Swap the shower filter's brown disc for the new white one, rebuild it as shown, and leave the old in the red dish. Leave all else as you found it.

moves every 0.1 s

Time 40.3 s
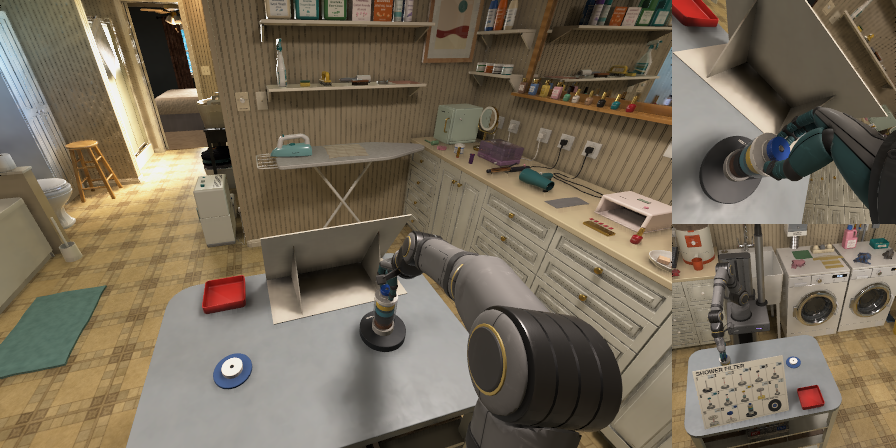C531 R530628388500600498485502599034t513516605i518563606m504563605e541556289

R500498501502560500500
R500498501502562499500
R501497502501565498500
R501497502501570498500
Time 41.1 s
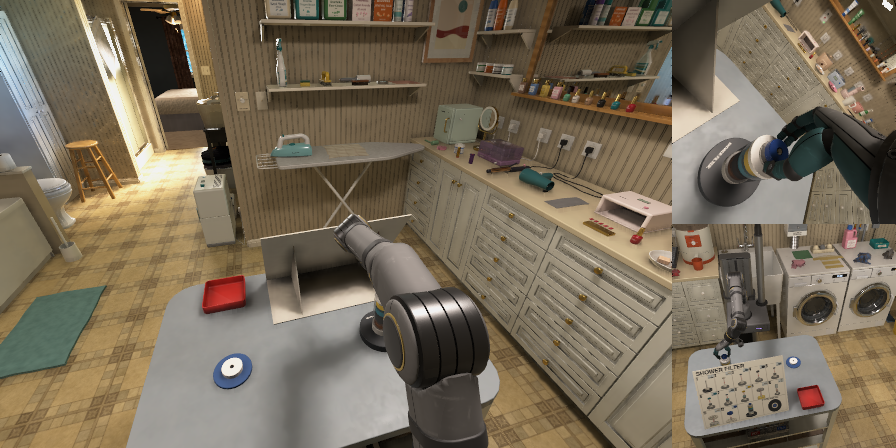C531 R531627388498600500598502522034t513516605i518563606m504563605e524563302

R499500500500573498500
R499501499499554498500
R499501499499531499500
hold
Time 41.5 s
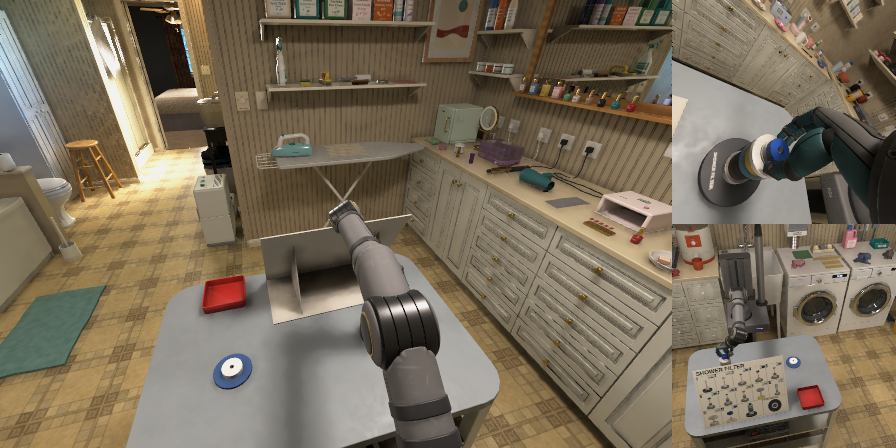C531 R530627388500600500594500466034t513516605i518563606m504563605e519578317

Rt500503500i500497500m500498500
Rt500506500i500494500m500495500
Ri500494500
Rt500503500i500494500m500495500
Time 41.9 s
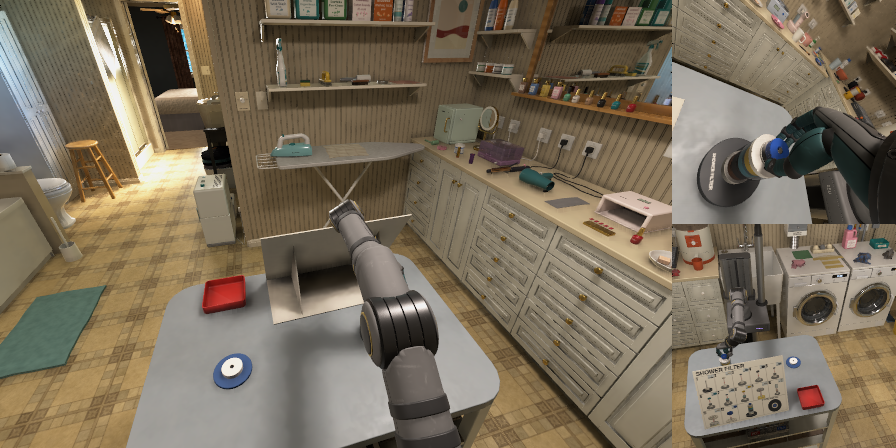C531 R530627388500600500594500465026t513519605i518558606m504558605e519579318

Ri500498499m500498500
Rt500509498i500494498
Rt501517496i500489497m500497499
Rt502522493i499485496m500495498
R500499500500498500500m500494498
R501499500500480500500t501521493i499485496m500493498e505478484
R501499500500457500500
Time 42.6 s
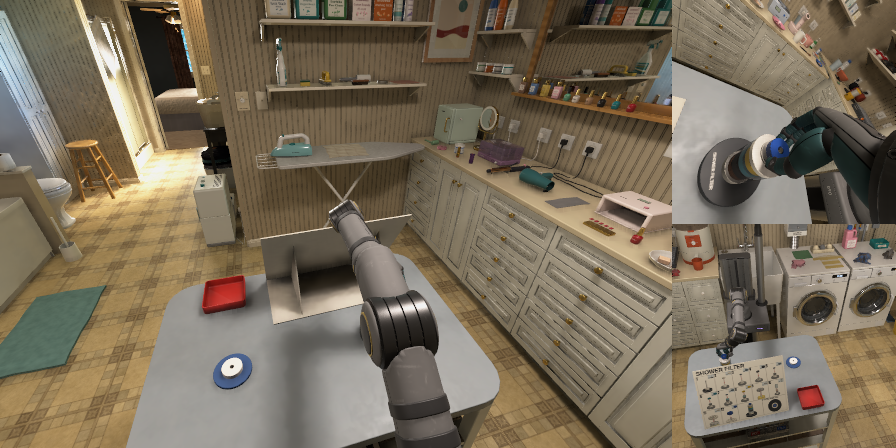C531 R530627388500600500595500468023t513522604i518558606m503557605e519578317

R501498499500437500500
R500498499500428500500
R500498499500426500500
R501498499500425500500
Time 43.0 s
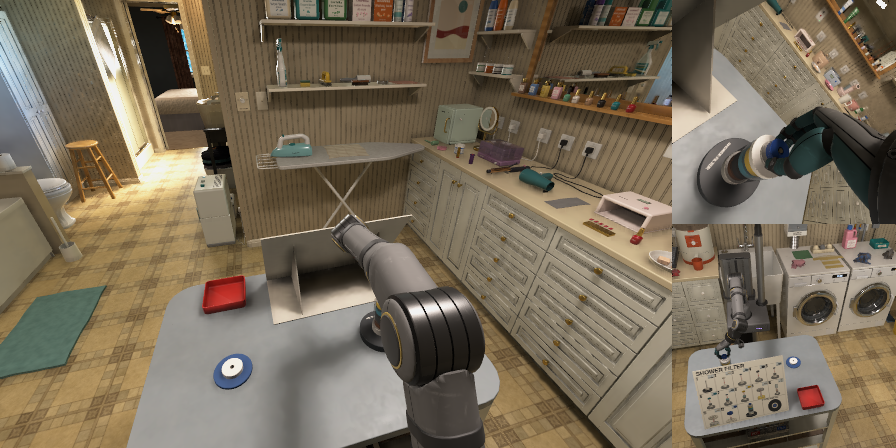C531 R530627388500600499592500539023t513521605i518557606m503557605e524562301

R501499499500427501500
R501499499500429501500
R501499499500433501500
R501499500501437501500e527496487
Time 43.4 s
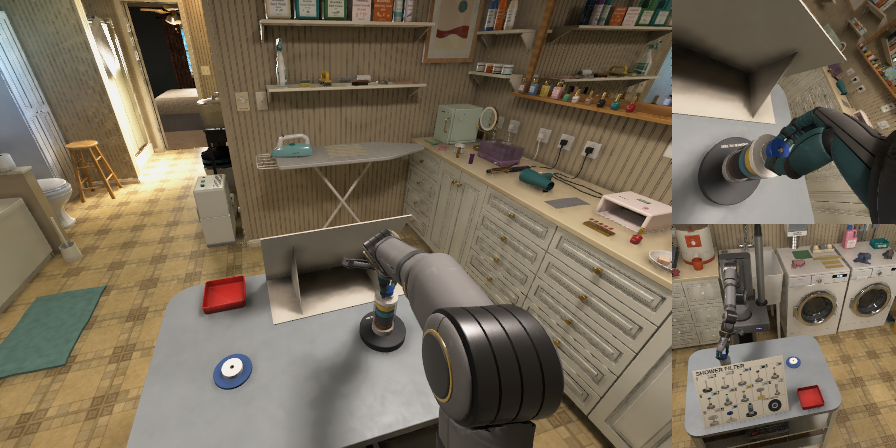C531 R530627388500600498536502593023t514522604i518557606m503557605e531555289

R501499500501440500500
R502499500501440501500
R501499501501438501500
R501498501500433502500e553524524
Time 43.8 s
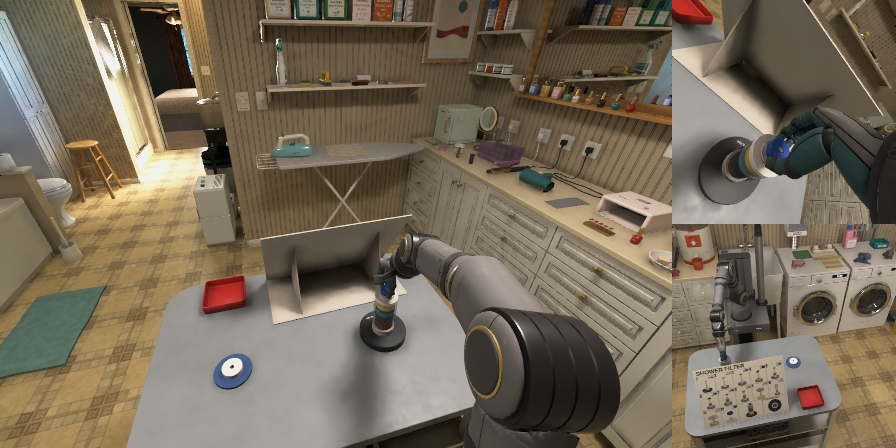C531 R530627388502600499471502596023t513522604i518557606m503557605e542556289

R501498501500429502500
R501498502500426503500
R501498502500425503500
R501498502500425502500
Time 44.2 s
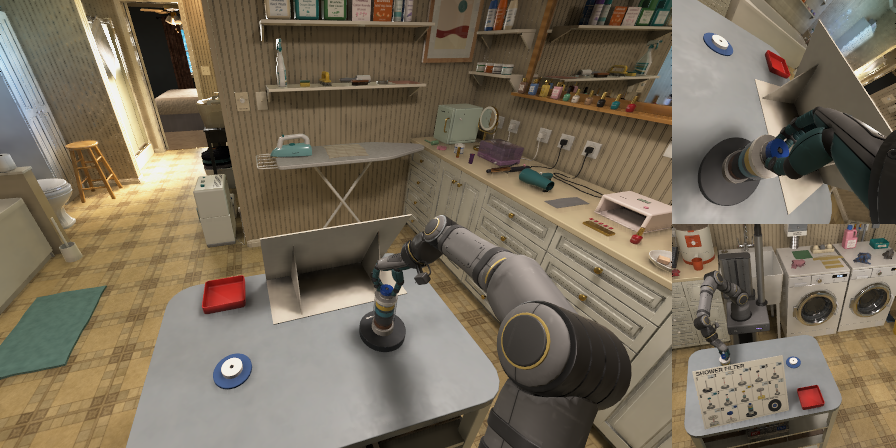C531 R530627388501600500411501546023t514521605i518557606m503557605e557568301

R501498502500426501500t500519495i499488496m500495498
R501499501500444501500t499508498i500495498m500498499
R501499500499467501500t499500500i500501500m500501500
Rt499499500m500501500
